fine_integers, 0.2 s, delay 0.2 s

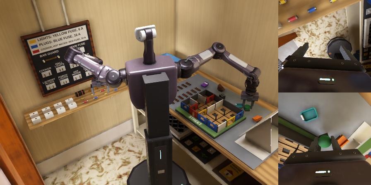R 56 -705 87, 0 0 -100, -48 -88 0, 42. L 443 350 151, 0 0 -100, 0 -100 0, 110. Base. Camera -1181 199 1189, 83 -8 -56, -15 -99 -8
5595,-70534,8729,30409,-7691,2,4237,44319,34989,15118,-31411,1,29,11000,0,0,0

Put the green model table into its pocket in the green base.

3953,-63919,13664,31110,-4259,45,3275,44325,35031,15094,-31422,4,36,11000,2,2,3
